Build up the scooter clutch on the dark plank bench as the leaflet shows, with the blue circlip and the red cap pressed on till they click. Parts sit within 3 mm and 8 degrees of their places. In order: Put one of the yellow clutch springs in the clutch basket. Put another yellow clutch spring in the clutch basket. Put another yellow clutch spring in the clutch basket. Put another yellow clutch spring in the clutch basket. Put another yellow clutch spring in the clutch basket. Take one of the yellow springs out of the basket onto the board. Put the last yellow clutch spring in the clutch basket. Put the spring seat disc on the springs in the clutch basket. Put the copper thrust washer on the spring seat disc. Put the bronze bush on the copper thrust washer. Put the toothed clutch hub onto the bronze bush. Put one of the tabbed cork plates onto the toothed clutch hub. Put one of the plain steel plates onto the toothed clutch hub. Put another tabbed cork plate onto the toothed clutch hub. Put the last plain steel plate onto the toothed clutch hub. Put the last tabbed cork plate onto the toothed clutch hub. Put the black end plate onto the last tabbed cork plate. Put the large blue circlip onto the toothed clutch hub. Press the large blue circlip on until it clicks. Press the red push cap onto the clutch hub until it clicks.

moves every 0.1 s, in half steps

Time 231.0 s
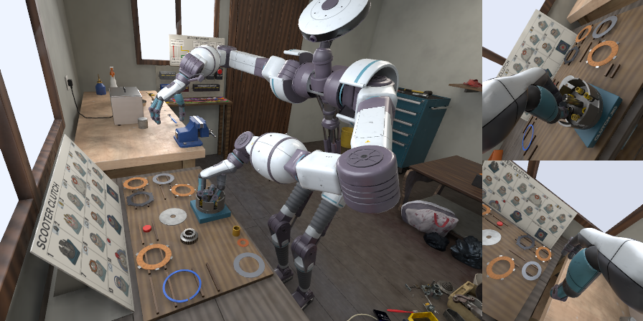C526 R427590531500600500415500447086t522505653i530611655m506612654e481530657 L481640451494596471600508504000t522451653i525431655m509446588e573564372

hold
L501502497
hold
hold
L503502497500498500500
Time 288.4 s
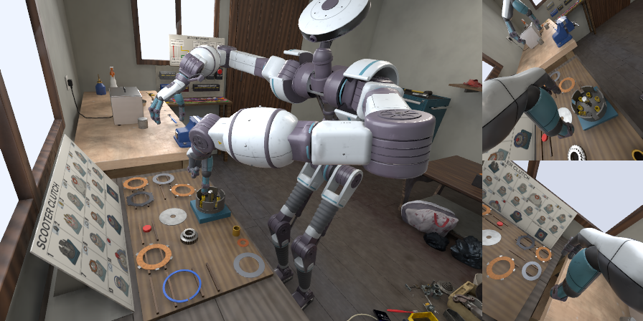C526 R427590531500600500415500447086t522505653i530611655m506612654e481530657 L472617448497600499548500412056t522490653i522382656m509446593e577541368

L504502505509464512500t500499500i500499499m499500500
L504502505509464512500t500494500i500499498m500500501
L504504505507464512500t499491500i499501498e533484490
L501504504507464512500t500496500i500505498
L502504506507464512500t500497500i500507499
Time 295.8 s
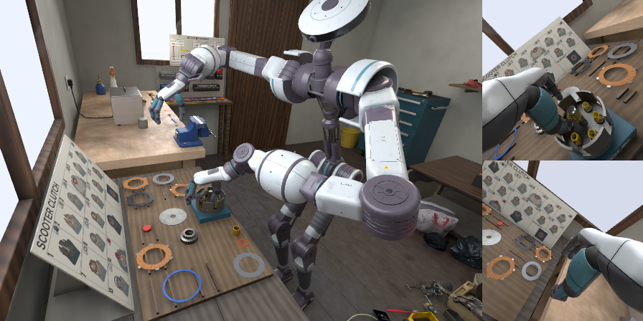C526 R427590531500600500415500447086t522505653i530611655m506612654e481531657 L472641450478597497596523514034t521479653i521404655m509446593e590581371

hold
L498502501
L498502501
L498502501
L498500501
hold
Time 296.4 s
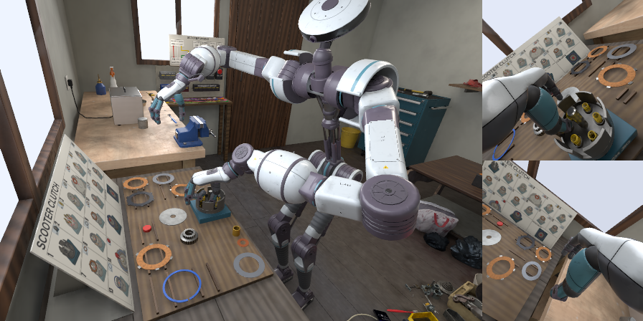C526 R427590531500600500415500447086t522505653i530611655m506612654e481531657 L471641450478597497597522514035t521480653i521404655m509446593e589581372

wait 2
L498502501
L498502501500498500500
L497502499
hold
L498502501
L498502501t500499500
hold
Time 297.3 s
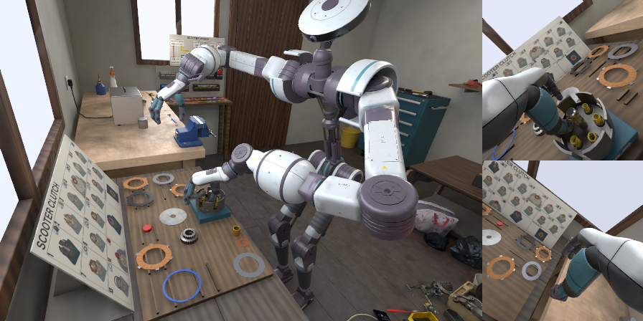C526 R428590531500600500415500447086t522505653i530611655m506612654e481531657 L471642450478598497596522514035t521481653i521404655m509446593e589582372

hold
hold
Lt501498500
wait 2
L497500499
L496500500
hold
L496498501
L496496500t501497501
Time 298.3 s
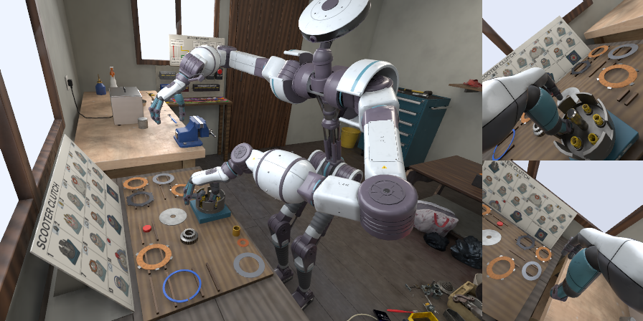C526 R428590531500600500415500447086t522505653i530611655m506612654e481531657 L470641450478598497596522514036t521481653i521404655m509446593e588582372

L496496500
L496496500t502496500
Lt502495500
L496496500t502494499
hold
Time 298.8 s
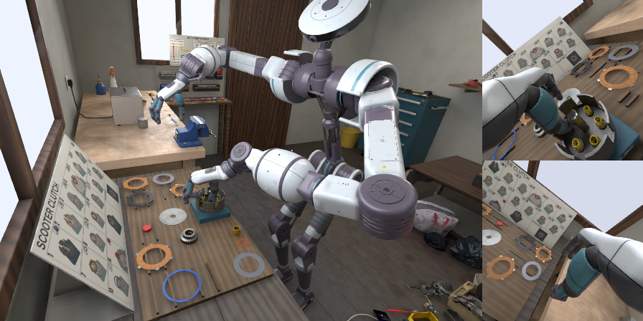C526 R428590531500600500415500447086t522505653i530611655m506612654e481531657 L470640450478598497596522514035t521481654i521404655m509446593e588581372

L496498501
hold
hold
hold
L502500499t500499500
L504498499
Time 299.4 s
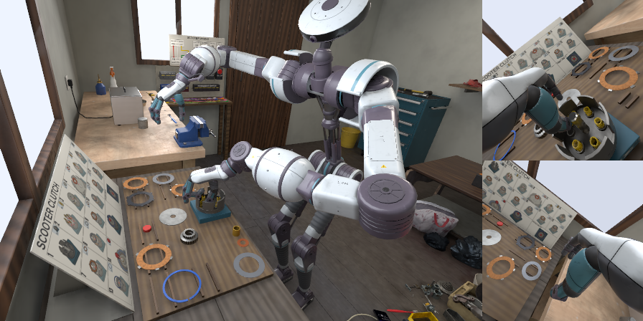C526 R427590531500600500415500447086t522505653i530611655m506612654e481531657 L470640450478598497596522514031t522477653i521404655m509446593e588581372

L508500499t500501500
L510502498t499503500
L508506499
L504506500
L502508499
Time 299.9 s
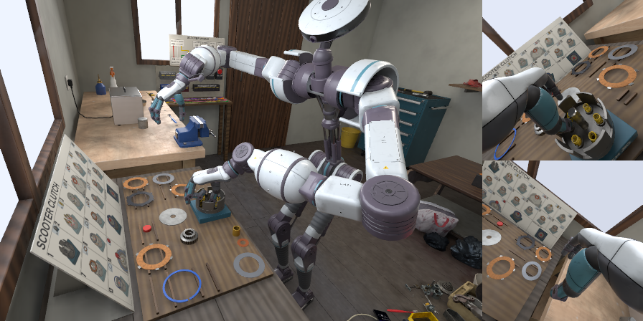C526 R428590531500600500415500447086t522505653i530611655m506612654e481531657 L471641450478597497596522514034t522479653i521404655m509446593e589582372

L500506500
L498506501
hold
L496502500
hold
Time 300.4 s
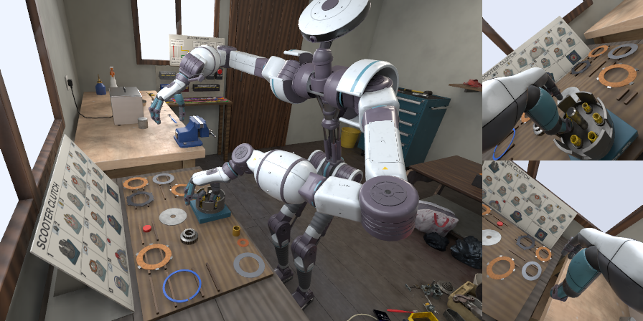C526 R428590531500600500415500447086t522505653i530611655m506612654e481531657 L471642450478597497596522514035t521480653i521404655m509446593e589582372

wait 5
L498500501
L498498501
L498498501
hold
Lt501498501
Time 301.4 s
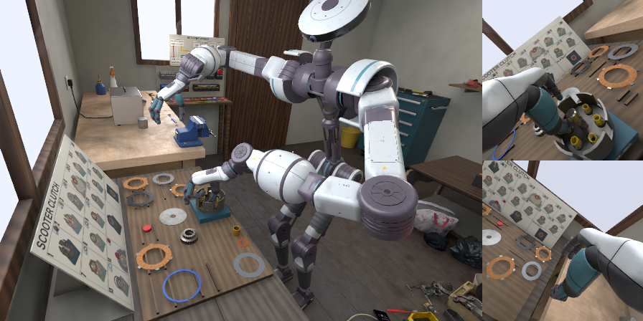C526 R427590531500600500415500447086t522505653i530611655m506612654e481531657 L470641450478597497596522514035t521481653i521404655m509446593e589582372

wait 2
L498500501
L498498501
Lt501498499
hold
Lt501497499
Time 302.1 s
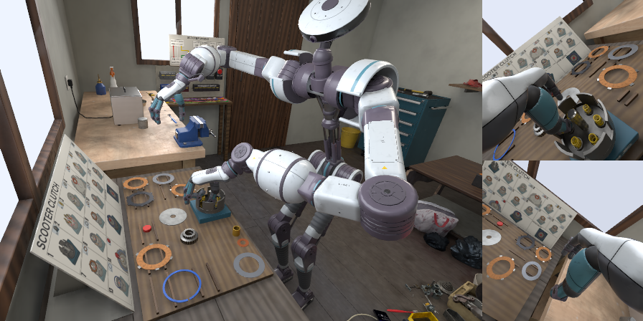C526 R427590531500600500415500447086t522505653i530611655m506612654e481531657 L470641450478597497596522514035t521480653i521404655m509446593e589582372

hold
hold
L498500501
L497498499
hold
hold
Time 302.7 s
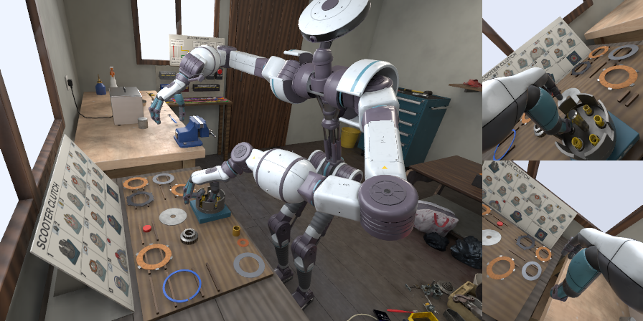C526 R428590531500600500415500447086t522505653i530611655m506612654e481531657 L470640450478597497596522514035t521480653i521404655m509446593e589582372

hold
hold
hold
L498500501
L498498501498500501500
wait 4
Lt500499501
hold
Lt500500501
hold
hold
L502502499t500500499
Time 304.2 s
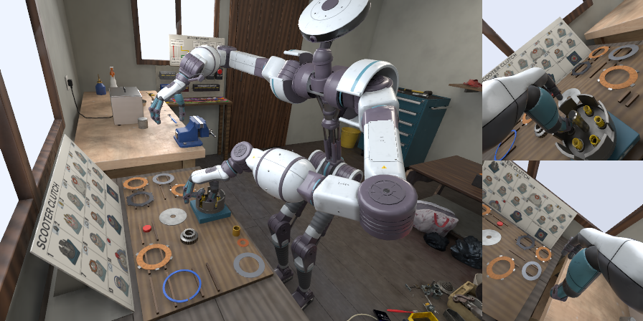C526 R428590531500600500415500447086t522505653i530611655m506612654e481531657 L470640450478597496596523514034t521479654i521404655m509446593e588582372

L506502500t500501499
L506502500
L504504500e505496496
L503506501
L503506501
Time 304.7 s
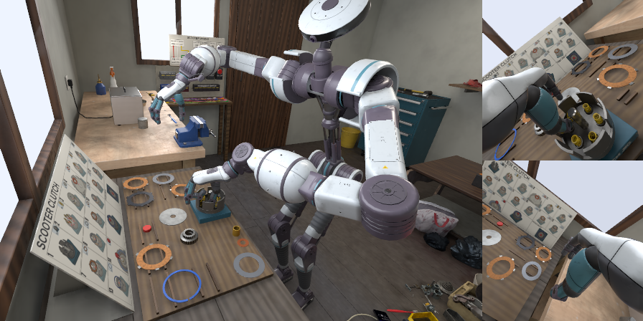C526 R427590531500600500415500447086t522505653i530611655m506612654e481530657 L471641450478597496596523514035t521480653i521404655m509446593e589581372

L501506502
hold
hold
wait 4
L497502499t501501501
hold
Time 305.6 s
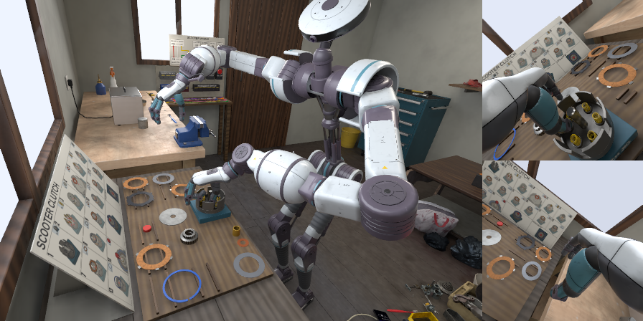C526 R427590531500600500415500447086t522505653i530611655m506612654e481530657 L471642450478597496596523514034t521479653i521404655m509446593e589582372

L497500499
L497500499t501501500
L497502497
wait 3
Lt500499500
hold
Lt500498500
Lt500498499
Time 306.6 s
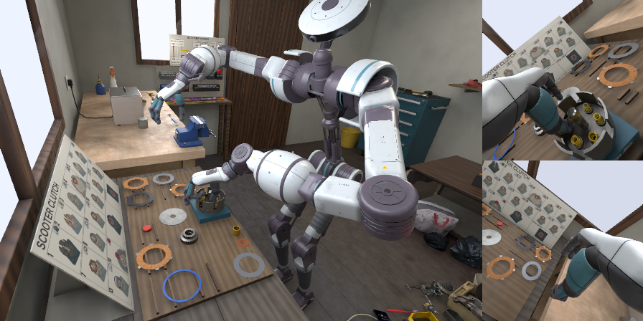C526 R428590531500600500415500447086t522505653i530611655m506612654e481530657 L471642450478597496596522514036t522481654i521404655m509446593e589582372

hold
hold
L497498499t500498500
L497498499503500501500
L497498499
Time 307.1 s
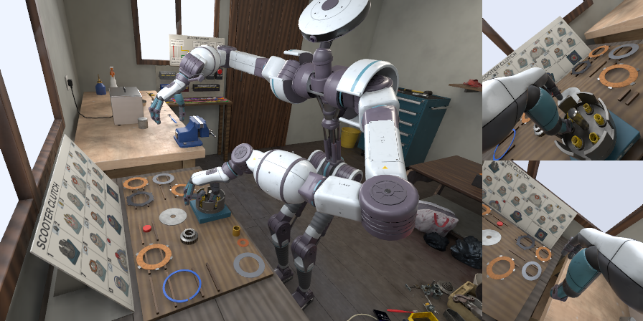C526 R427590531500600500415500447086t522505653i530611655m506612654e481530657 L470641450478597497596523514036t522481653i521404655m509446593e589582372

hold
Lt499497500
hold
hold
Lt500496500
L499498498
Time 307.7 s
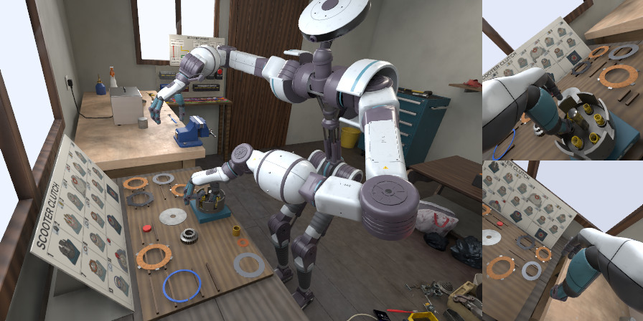C526 R428590531500600500415500447086t522505653i530611655m506612654e481530657 L470641450477597497596523514035t521480653i521404655m509446593e589582372

hold
L497498499498500501500
hold
Lt500496500
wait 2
L498500501
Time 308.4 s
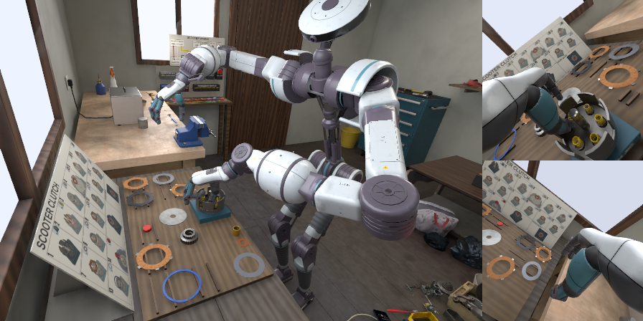C526 R428590531500600500415500447086t522505653i530611655m506612654e481530657 L470641450477597497596523514035t522480653i521404655m509446593e589582372

L498498501
hold
hold
hold
hold
Lt500496499
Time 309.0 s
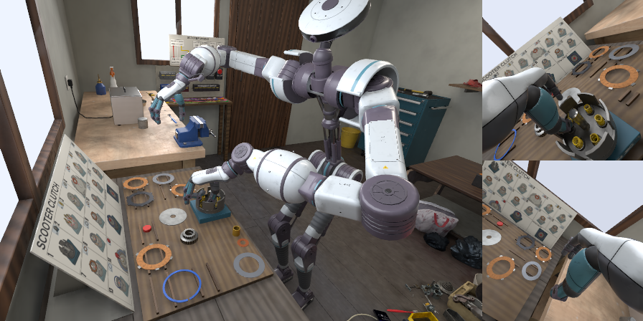C526 R428590531500600500415500447086t522505653i530611655m506612654e481530657 L470641450477597497596523514035t521480653i521404655m509446593e589582372

hold
hold
hold
L496498500t501497500
hold
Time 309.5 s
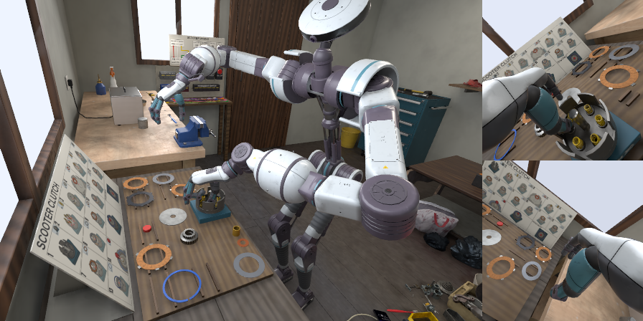C526 R428590531500600500415500447086t522505653i530611655m506612654e481530657 L470640450477597497596523514034t521479653i521404655m509446593e589582372

hold
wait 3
L498500501
L496498501
hold
L496496500t500497500
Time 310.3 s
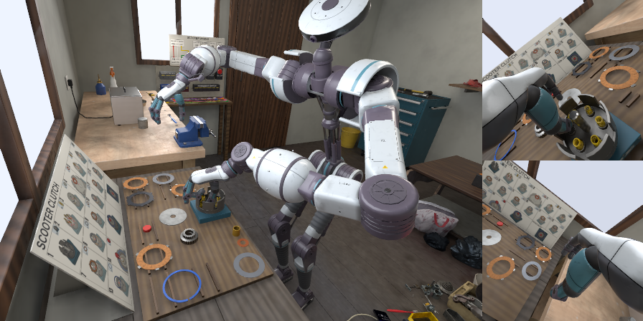C526 R428590531500600500415500447086t522505653i530611655m506612654e481530657 L470640450477597497596523514034t521479653i521404655m509446593e589581372

hold
L497498499500500500500
L498502501
Lt500499501
hold
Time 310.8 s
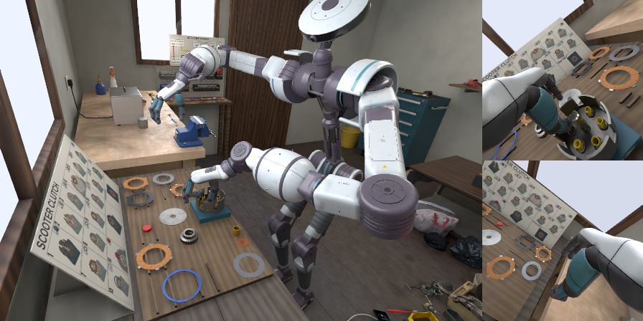C526 R428590531500600500415500447086t522505653i530611655m506612654e481530657 L470639450478597497596523514033t521478653i521404655m509446593e588581372

hold
L498500501t501499500
L497498499
L496498500t501499499
L496498500
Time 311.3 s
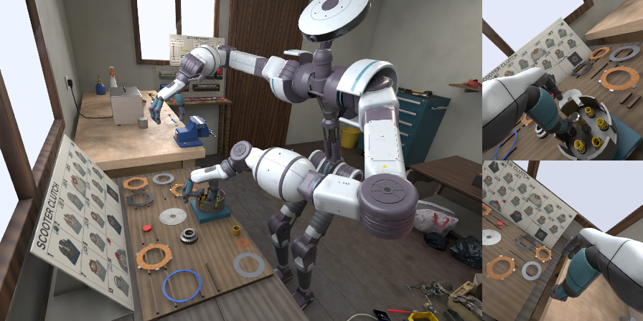C526 R428590531500600500415500447086t522505653i530611655m506612654e481530657 L469639450478597497596523514034t522479654i521404655m509446593e588581372

L496498501
hold
hold
hold
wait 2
Lt499500500
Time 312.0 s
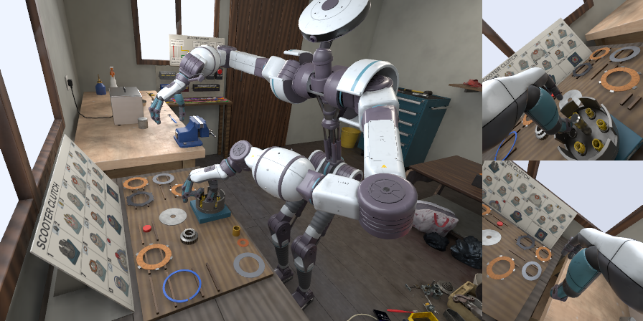C526 R428590531500600500415500447086t522505653i530611655m506612654e481530657 L469639450478597497596523514034t522479653i521404655m509446593e588581372

Lt499500500
Lt500501500
hold
hold
L497500499
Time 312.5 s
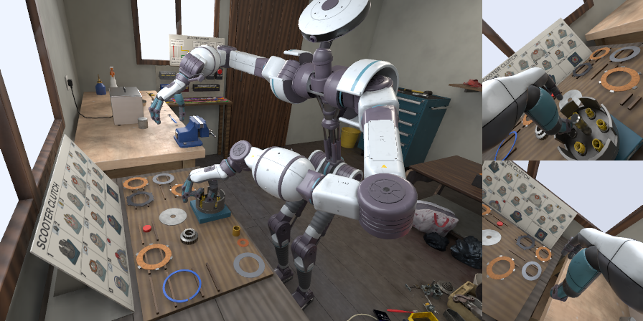C526 R427590531500600500415500447086t522505653i530611655m506612654e481530657 L469639450478597497596523514035t521480653i521404655m509446593e588581372

L497498499t500499500
L496498500
hold
L498500501
hold
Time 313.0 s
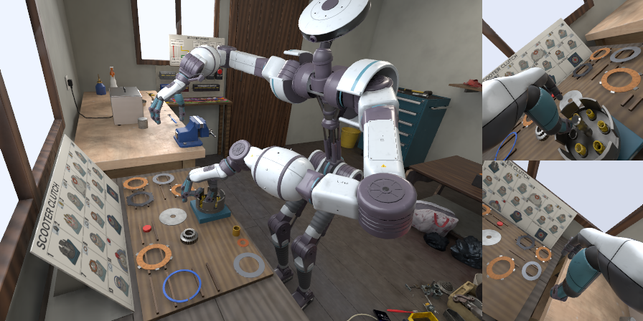C526 R428590531500600500415500447086t522505653i530611655m506612654e481530657 L468638450478597497596523514035t521480653i521404655m509446593e587581372

hold
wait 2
L498500501
hold
L496500500
L496500500
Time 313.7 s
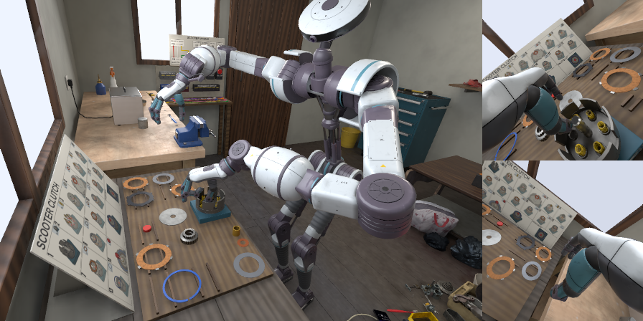C526 R428590531500600500415500447086t522505653i530611655m506612654e481530657 L468638450478597497596523514035t521480653i521404655m509446593e587581372

Lt501498501
hold
hold
L500502500
hold
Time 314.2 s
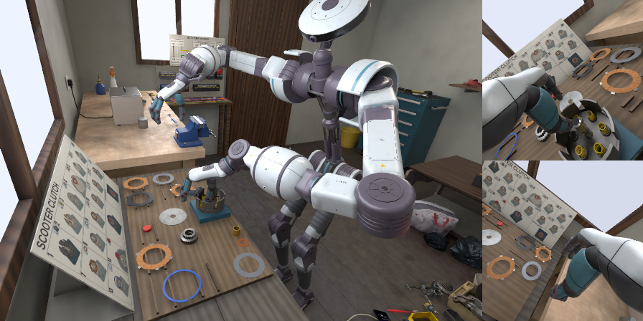C526 R428590531500600500415500447086t522505653i530611655m506612654e481530657 L468638450478597497596523514034t522479654i521404655m509446593e587581372

Lt500499499
hold
hold
hold
L496500500
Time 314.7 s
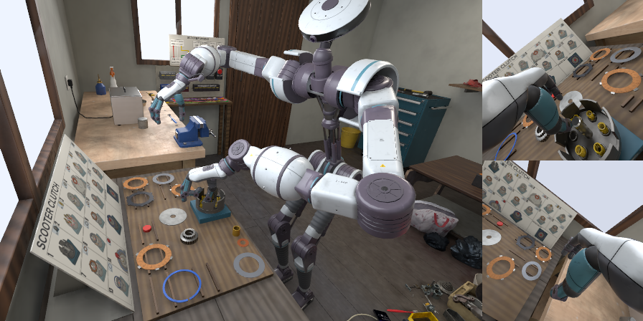C526 R428590531500600500415500447086t522505653i530611655m506612654e481530657 L468638450478597497596523514034t522479653i521404655m509446593e587581372

Le495492498
L496500501
L498500501t500499500
L498500501
hold
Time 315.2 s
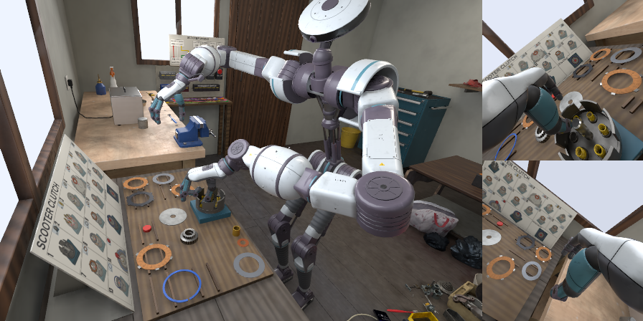C526 R427590531500600500415500447086t522505653i530611655m506612654e481531657 L467638450478597497596523514035t521480653i521404655m509446593e586580372

hold
Lt501499500
hold
hold
L498500501
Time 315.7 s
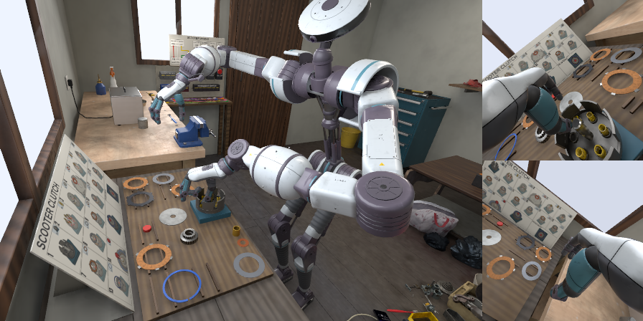C526 R428590531500600500415500447086t522505653i530611655m506612654e481531657 L467638450478597497596523514035t521480653i521404655m509446593e586580372

L496500501
hold
L496502501
L496502501
hold
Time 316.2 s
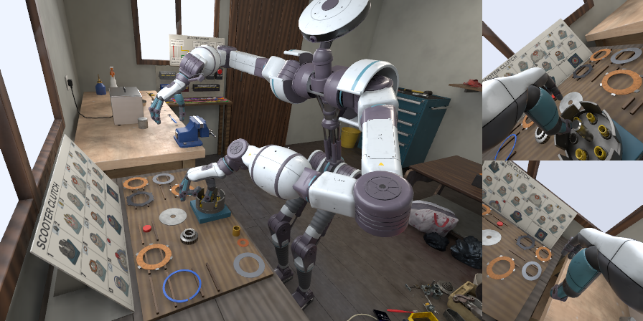C526 R428590531500600500415500447086t522505653i530611655m506612654e481531657 L467638450478597497596522514036t521481653i521404655m509446593e585580372

L497502499500500500500
Lt502497500
hold
hold
L498500501t502496500
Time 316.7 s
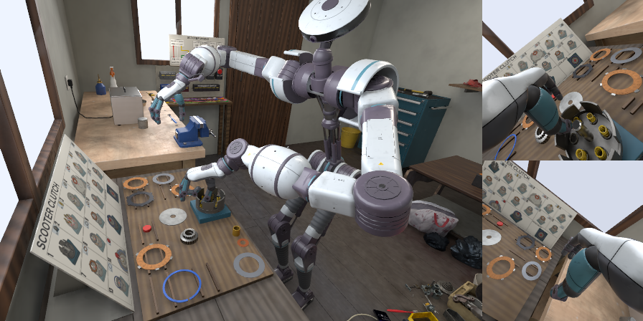C526 R428590531500600500415500447086t522505653i530611655m506612654e481531657 L466638450478598497597522514036t521481653i521404655m509446593e585579372

L497500499
L497498499t502496500
Lt502496500
hold
Lt500498500
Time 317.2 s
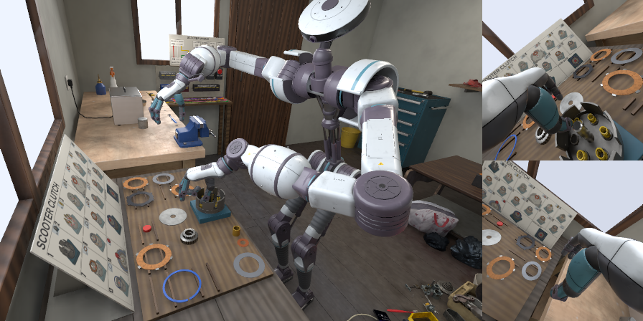C526 R427590531500600500415500447086t522505653i530611655m506612654e481531657 L466637450478598497596522514032t523477653i521404655m509446593e585579372

L500500500t499500500
hold
Lt499501500
Lt499502500
hold
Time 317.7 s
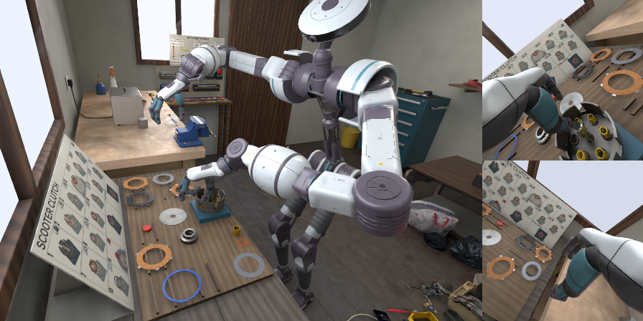C526 R427590531500600500415500447086t522505653i530611655m506612654e481531657 L466637450478597497596522514032t522478653i521404655m509446593e585579372

Lt499502500
Lt500502500
Lt500502500
Lt500502500
hold
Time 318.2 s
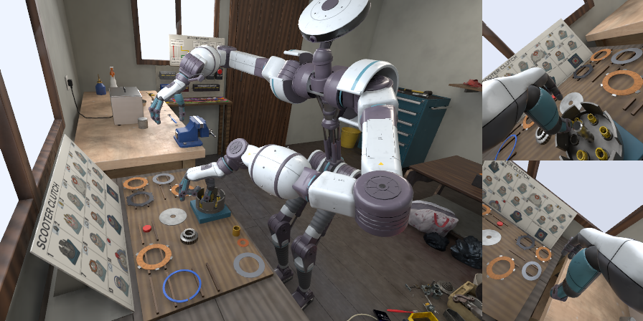C526 R427590531500600500415500447086t522505653i530611655m506612654e481531657 L466637450478597497596522514035t521480653i521404655m509446593e585579372

hold
hold
hold
L500500500
L500498500
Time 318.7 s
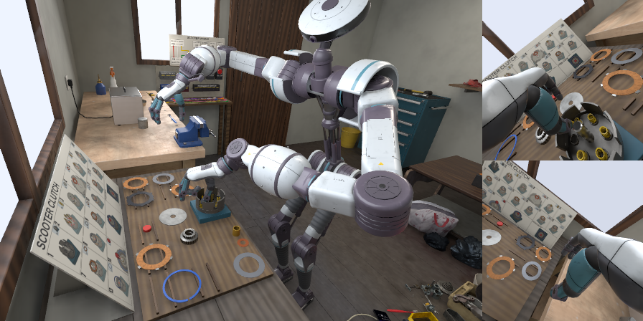C526 R427590531500600500415500447086t522505653i530611655m506612654e481531657 L466637450478597497596522514035t521480653i521404655m509446593e585579372

L499496498
L499494498t500499500
L500494500
L501492502
L503488501
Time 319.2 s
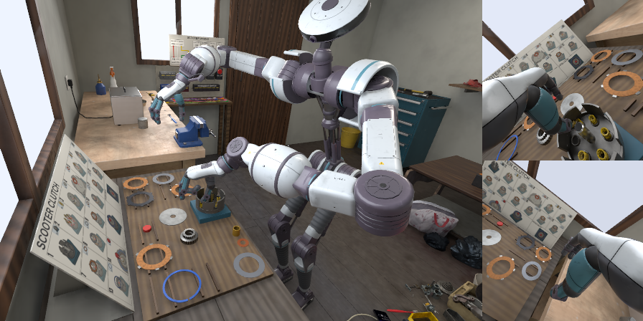C526 R427590531500600500415500447086t522505653i530611655m506612654e481531657 L466636450478597497596522514035t521480653i521404655m509446593e585579372

L504482499
L506476498
L506472498
L506472500
L504476500
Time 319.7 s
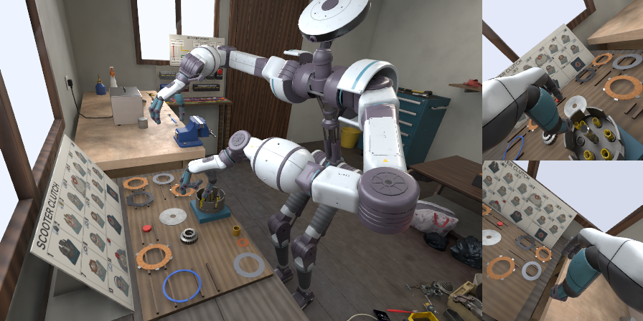C526 R427590531500600500415500447086t522505653i530611655m506612654e481531657 L468629450478597497596523514035t521480653i521404655m509446593e586576371

L503484501
hold
hold
hold
L505500502495506498500t500497500i500504500e499486496
L512500504490512495500t500493500i501507500
